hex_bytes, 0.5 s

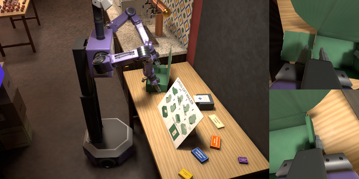R 174 1251 1553, 44 89 -5, -12 0 -99, 14. L 188 1164 1815, 45 89 -5, -12 0 -99, 41. Base. Camera 1279, -2 62 78, 100 3 0

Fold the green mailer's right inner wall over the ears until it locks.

7B88297CD64F82080FBE880080080080080080091A800800800
